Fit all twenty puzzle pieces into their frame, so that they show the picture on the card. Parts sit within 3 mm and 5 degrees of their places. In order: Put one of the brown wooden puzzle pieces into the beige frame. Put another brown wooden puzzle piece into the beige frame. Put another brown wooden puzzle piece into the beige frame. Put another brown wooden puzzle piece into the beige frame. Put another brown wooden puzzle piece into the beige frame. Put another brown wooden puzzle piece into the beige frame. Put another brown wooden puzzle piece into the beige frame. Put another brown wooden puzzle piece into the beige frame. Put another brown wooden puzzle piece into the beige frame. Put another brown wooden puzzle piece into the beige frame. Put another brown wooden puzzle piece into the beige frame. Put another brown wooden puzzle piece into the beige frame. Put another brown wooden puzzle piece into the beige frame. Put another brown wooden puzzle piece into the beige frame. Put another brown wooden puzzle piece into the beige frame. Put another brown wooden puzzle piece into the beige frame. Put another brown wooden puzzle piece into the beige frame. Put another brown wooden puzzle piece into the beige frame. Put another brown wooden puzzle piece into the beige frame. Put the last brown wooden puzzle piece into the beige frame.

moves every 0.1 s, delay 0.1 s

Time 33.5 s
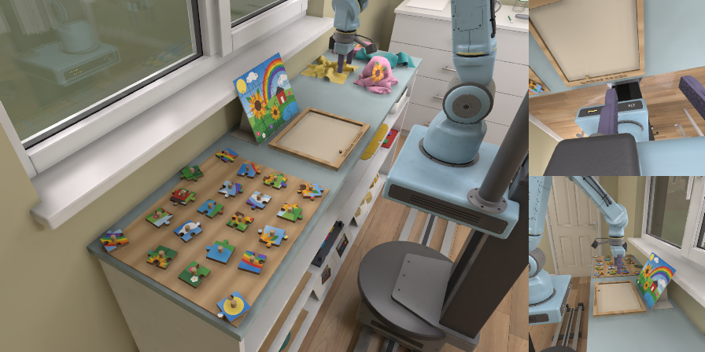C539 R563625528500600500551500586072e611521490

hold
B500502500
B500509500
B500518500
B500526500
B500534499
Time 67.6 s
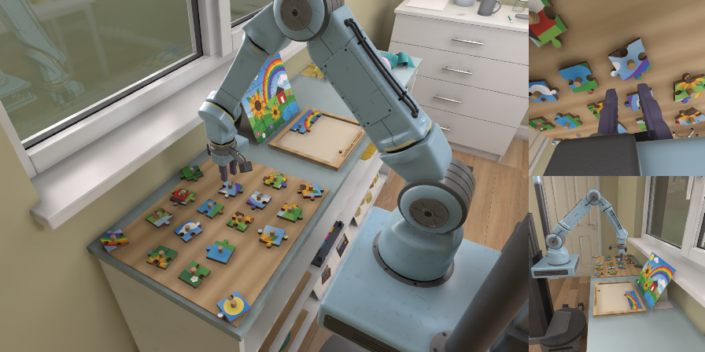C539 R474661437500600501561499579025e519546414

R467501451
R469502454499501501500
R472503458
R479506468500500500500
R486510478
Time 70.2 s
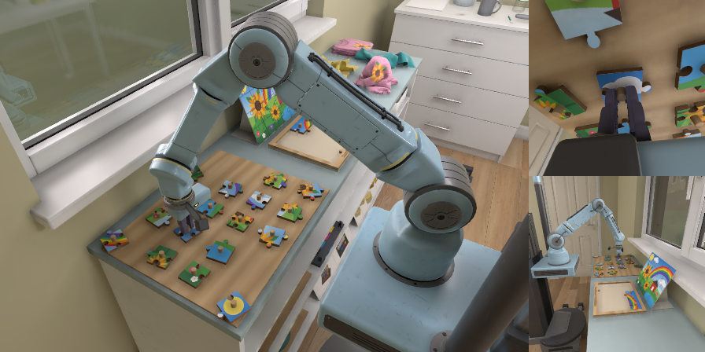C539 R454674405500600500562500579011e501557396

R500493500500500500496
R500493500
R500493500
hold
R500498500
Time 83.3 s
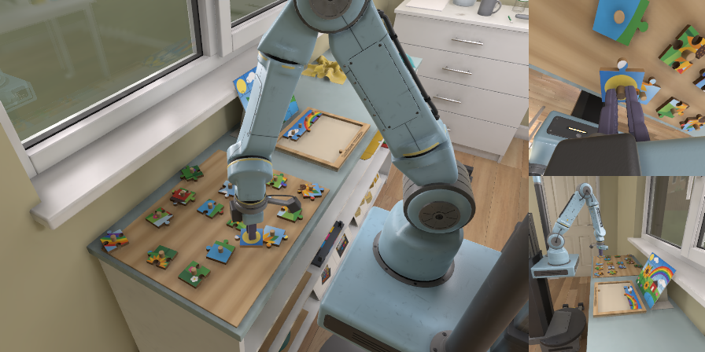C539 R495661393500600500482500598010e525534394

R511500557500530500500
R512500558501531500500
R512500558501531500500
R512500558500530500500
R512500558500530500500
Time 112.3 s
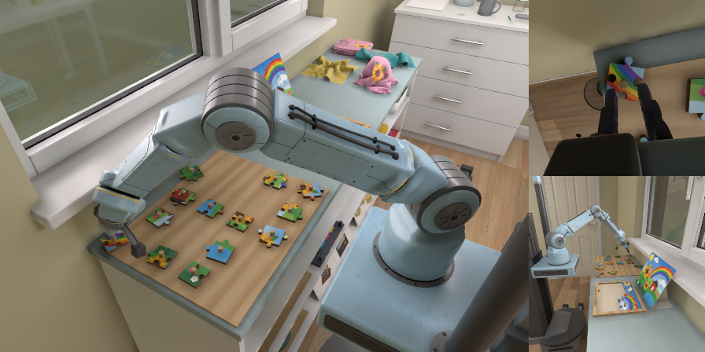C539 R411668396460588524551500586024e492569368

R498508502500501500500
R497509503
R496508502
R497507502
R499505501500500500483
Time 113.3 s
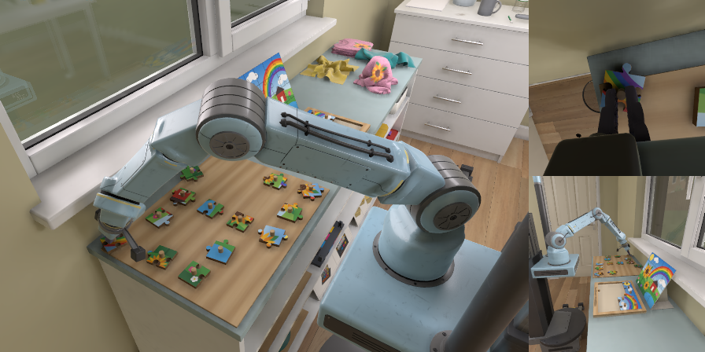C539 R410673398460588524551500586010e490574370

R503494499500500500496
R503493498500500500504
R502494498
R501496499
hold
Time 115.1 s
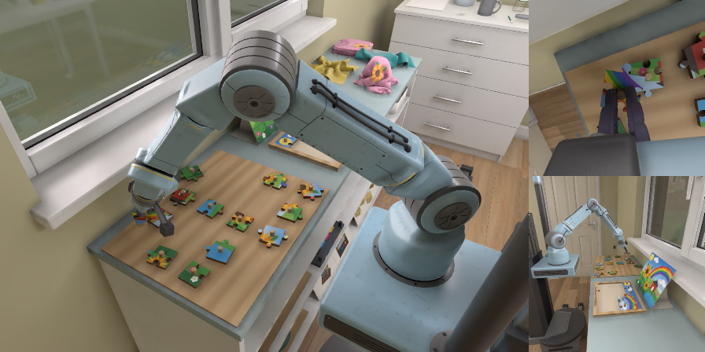C539 R431661410463588530564500577010e500556371

R545500546500513499500
R544500544500513499500
R545500545500513500500
R545500545500512500500
R544500544500512500500
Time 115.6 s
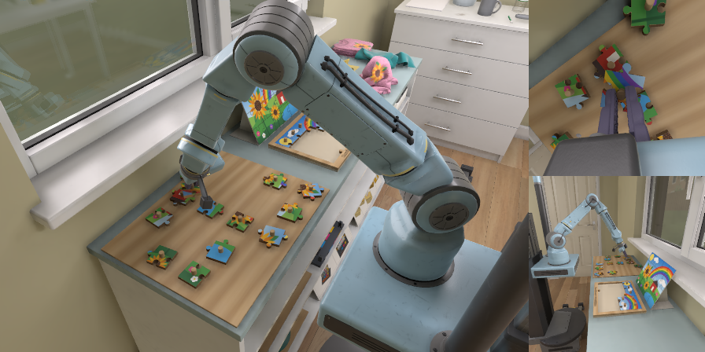C539 R456660435472588538580500560010e505550383

R544500544500512500500
R545500544500513499500
R546500545500513499500
R545500545500513500500
R545500545500512500500
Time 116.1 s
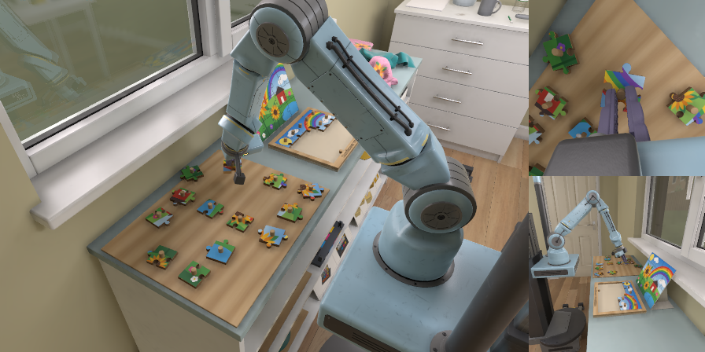C539 R481661459482588543592500539010e512547399

R545500544500512500500
R545500544500513500500
R545500544500513500500
R545500544500513500500
R546499545500513500500
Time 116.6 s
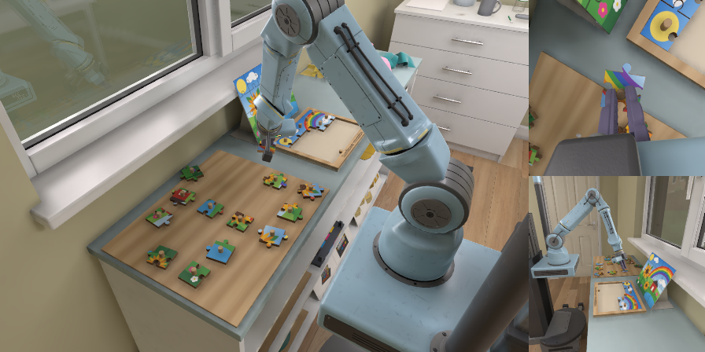C539 R505661484492589546599500516010e521546418

R546500545500512499500
R545500544500512499500
R543500542500512500500
R541500539501512500500
R535502534501510500500
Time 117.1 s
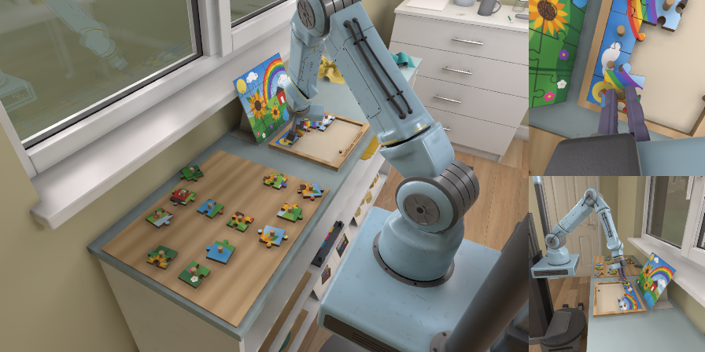C539 R530661508504589546600500493010e533550436

R527505526500507500500
R517509516500505500500
R508512507
R502512503
R501511501
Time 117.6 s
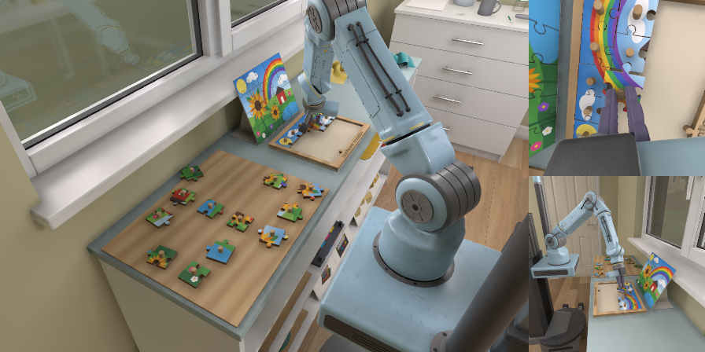C539 R543664520509588546598500480010e538556445

R500509500
R500506500
R500503499
hold
hold
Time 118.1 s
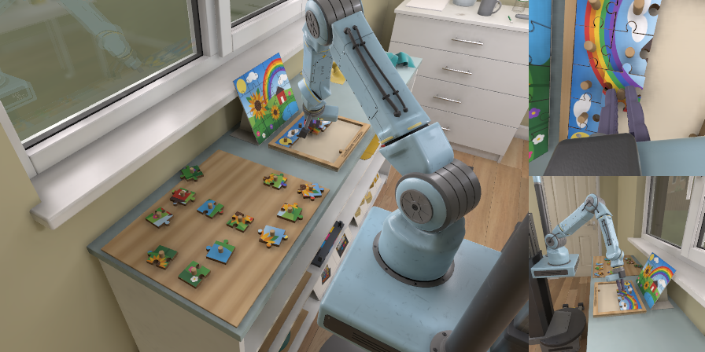C539 R543669520509588546598500480010e537558447

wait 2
R500501500
R500503500
R500504500500501500500
R500504500
R500504500
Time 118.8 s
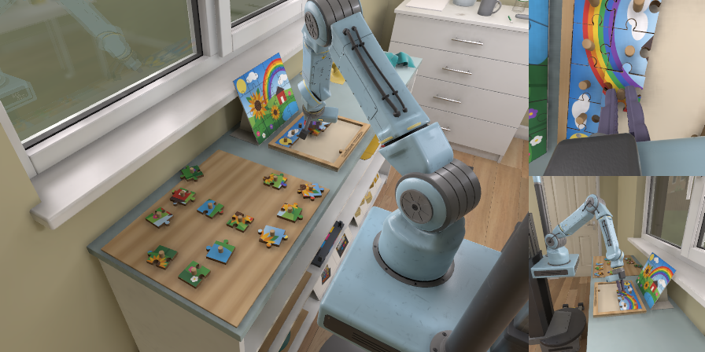C539 R543670520510588546598500480010e537559448

R500504500
R500504500
R500503500
R500502500
hold
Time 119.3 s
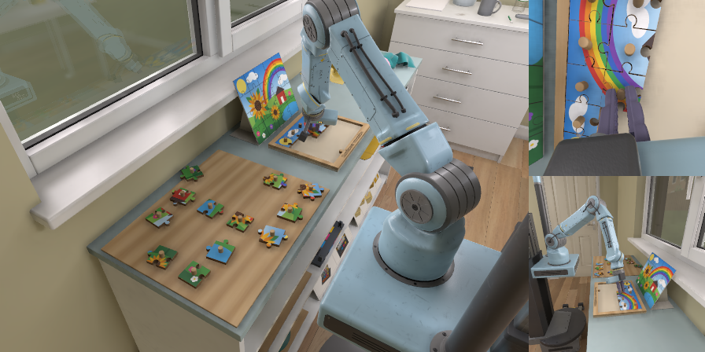C539 R543672520510588546598500479010e536561449

R500501500
hold
hold
R500499500500500500515
R500498500
R499498500
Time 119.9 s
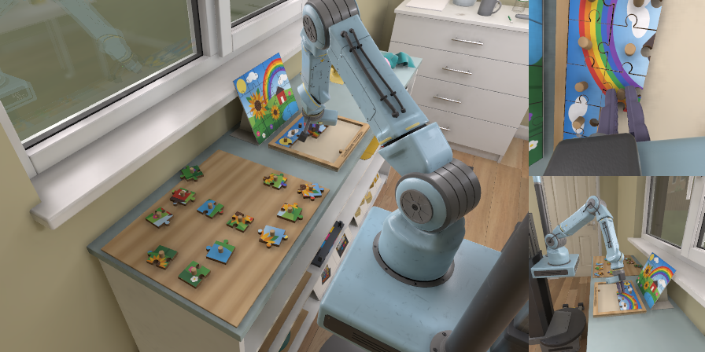C539 R543672520510588546598500479012e536561449

R499498500
R499496501
R500492500
R499486498
R499481494499500500500
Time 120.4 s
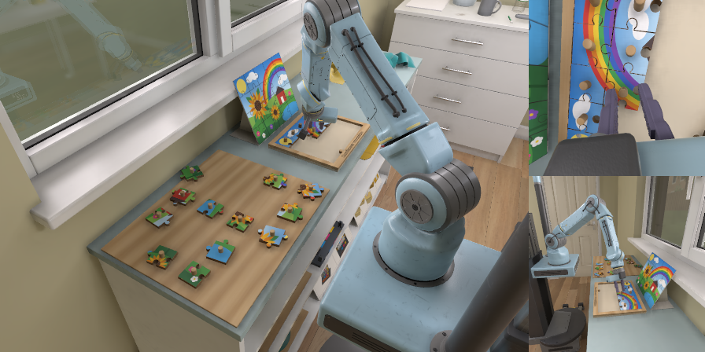C539 R543669520510588546598500479025e536559448

R498481484497499501500
R497484473495499501500
R495490460493499501500
R492496450491499502500
R492499444489499502500
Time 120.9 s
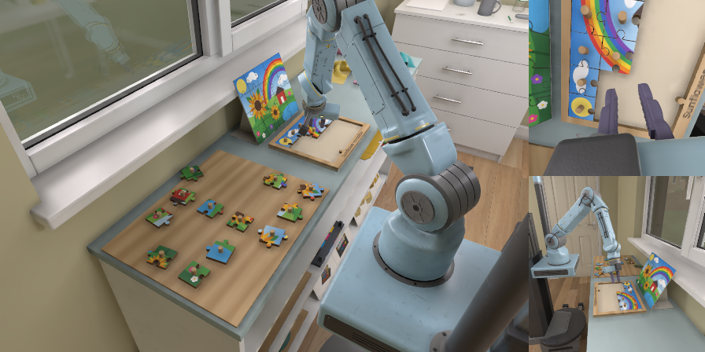C539 R541661505507592538598500481025e539549439

R492500442489498502500
R492501441489498502500
R492501440488499502500
R492501440488499502500
R492501440489498502500
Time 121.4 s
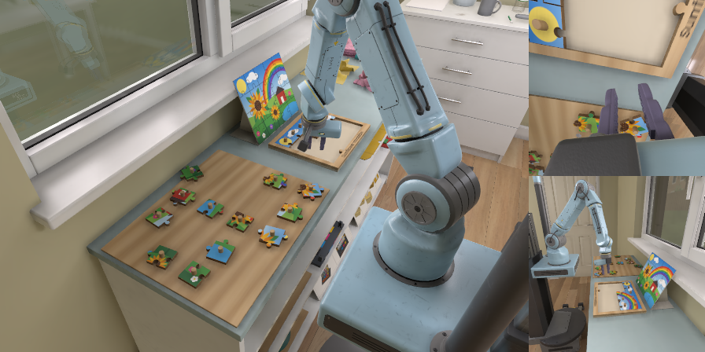C539 R536661473503598518599500483025e542539429

R493502443489498501500
R493504450490499501500e506494494
R494507462492499501500
R496510474495500501500
R498512485497500501500
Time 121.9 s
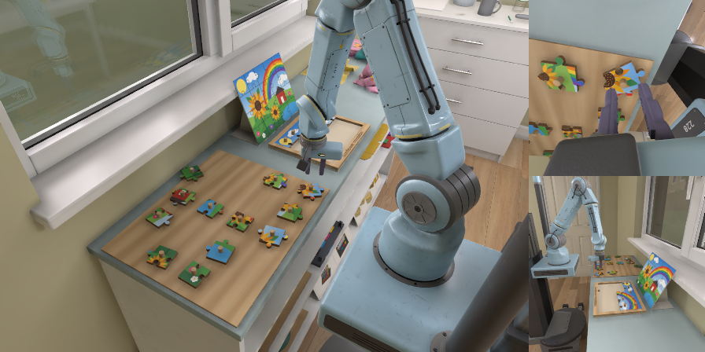C539 R533663447501600502599500486025e545534423

R499511493
R500508499
R499505500
hold
R500501500
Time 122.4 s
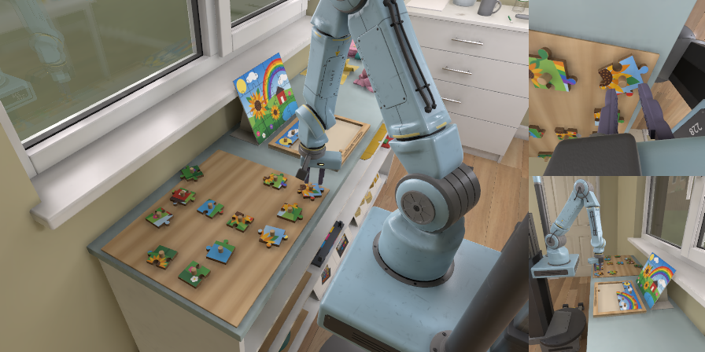C539 R532668444500600500599500486025e543537427

hold
hold
R500501500
R500504500
R500507500
R500509500
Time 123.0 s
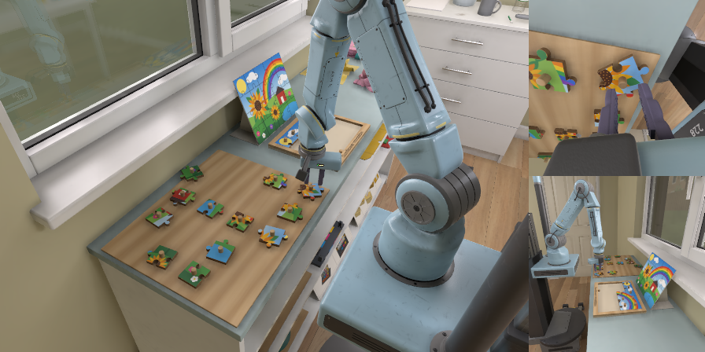C539 R532668444500600500599500486025e543538428

R500509500
R500509500
R500507500
R500505500500500500482
R501502500
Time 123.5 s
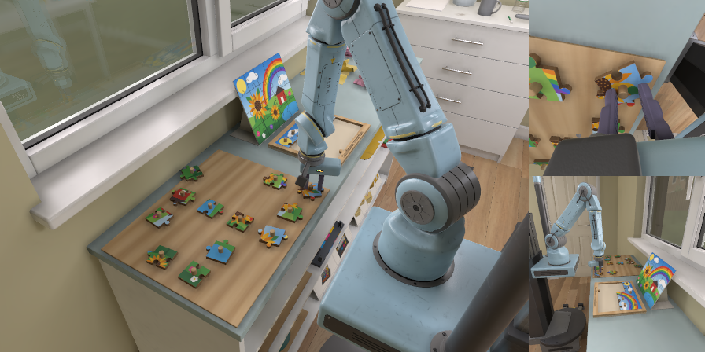C539 R533673444500600500599500486025e541542432

R502501500
R502499500
R501498500
R500496500
R500493500500500500496
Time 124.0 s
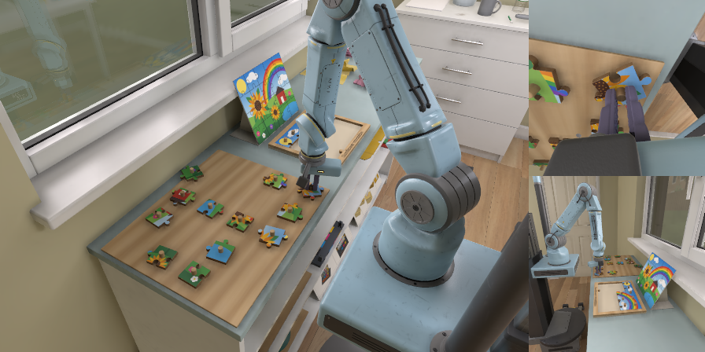C539 R533673444500600500599500486010e541542432

R500492500
R500493500
R500496500500500500504
hold
hold
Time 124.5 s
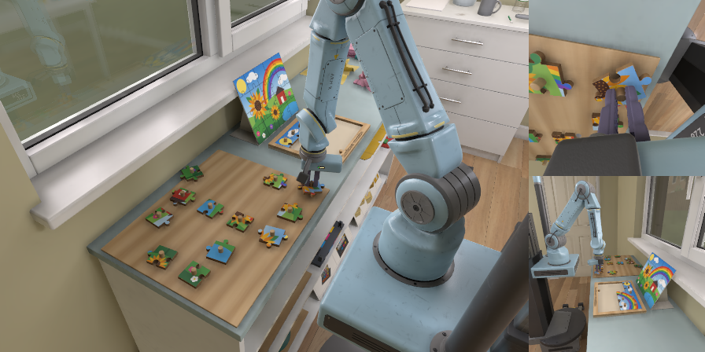C539 R533670444500600500599500485010e543539429

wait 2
R500496500500499500500
R500492501500498500500
R500487505500495500500
R500484510500490500500
R502485515500483500500
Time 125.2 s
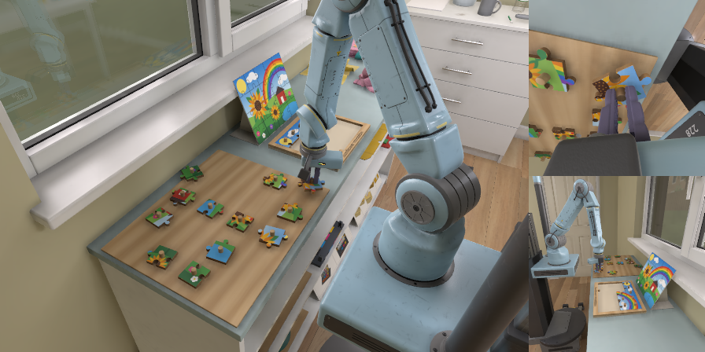C539 R533667445500600500599500490010e544537427

R503488520500477499500
R502493524500474499500
R501497525500472500500
R502499527500471500500
R503500527500470500500
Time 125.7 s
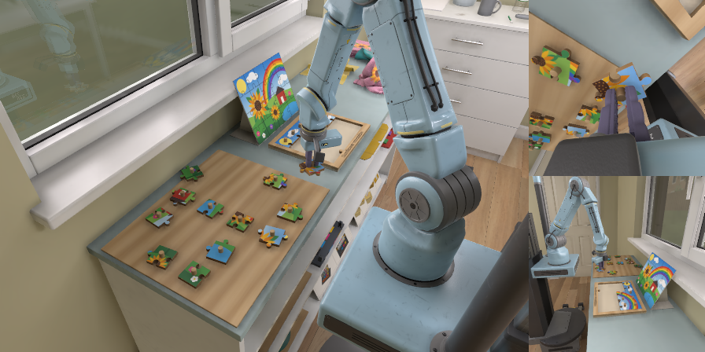C539 R534661456500600500595500532010e552535429

R502500526500470500500
R502500526500470500500
R502500526500471500500
R503500526500471500500
R503500527501470500500
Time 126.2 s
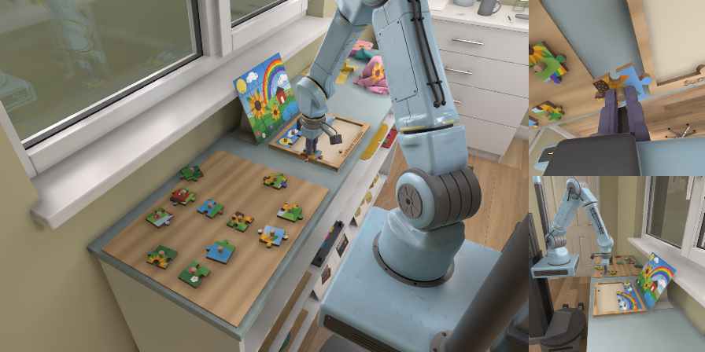C539 R535661471500600500562500578010e560539439

R502500526501470500500
R502500527500470500500
R502500527500471500500
R502500526500471501500
R502500525500471501500
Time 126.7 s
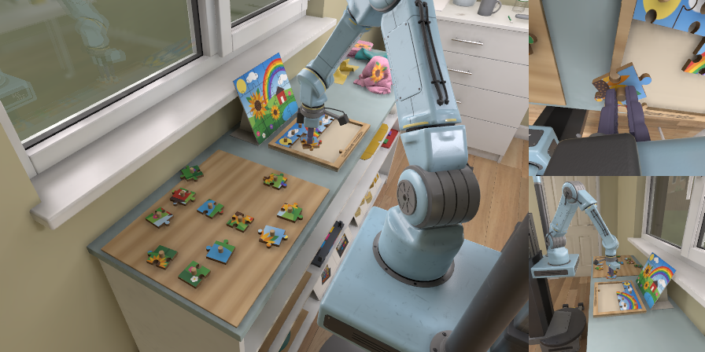C539 R537661486500600500509500600010e568545447

R503500526500471500500
R502500526500470500500
R502500525500471500500
R502501525500473500500
R502503521500477500500
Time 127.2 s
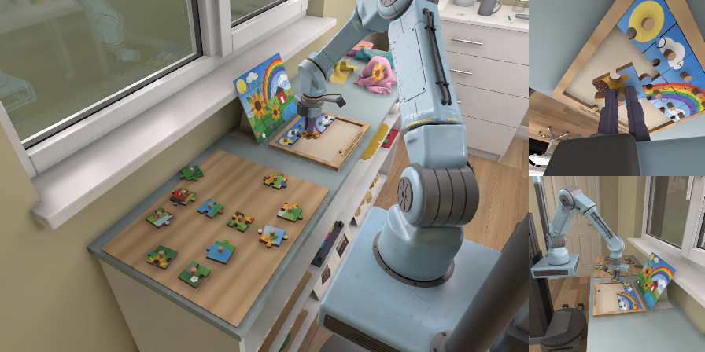C539 R538661500500600500455500589010e576553456

R502506516501482500500
R500510509501489500500
R500513504500495500500
R500514502
R500512501e502509506
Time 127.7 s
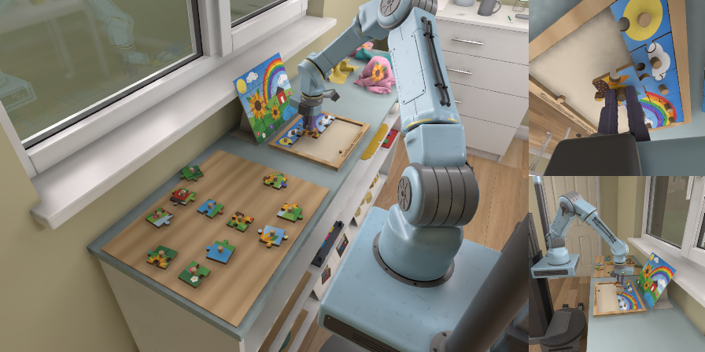C539 R538665507500600500431500573010e578560461

R500510500
R500506500
R500503499
hold
hold
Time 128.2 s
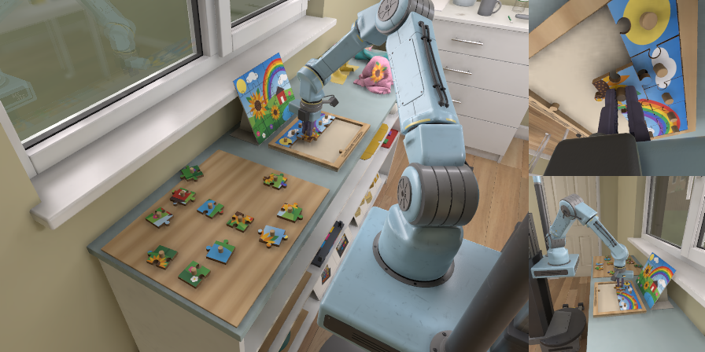C539 R538670507500600500431500573010e579563463

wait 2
R500500500
R500501499
R500502499
R500503499
R500503500
R500504500
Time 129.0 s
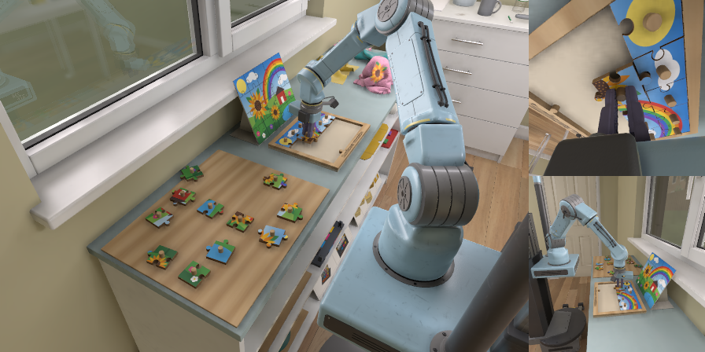C539 R538671507500600500431500573010e579563463

R500504500
R500504500
R500504500
R500503500
hold
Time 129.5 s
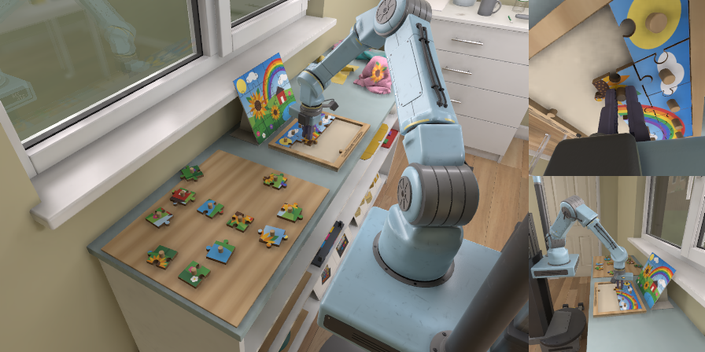C539 R538673507500600500431500573010e578565464

hold
hold
R500499500500499500514
hold
R501498499500500500500
R501498499
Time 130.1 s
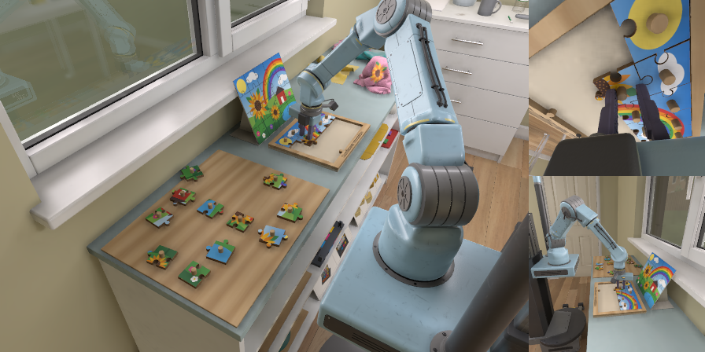C539 R538673507500600500431500572025e578565464

R501495499
R500492499
R499486498500501500500
R498481494500504500500
R495480484500509500500
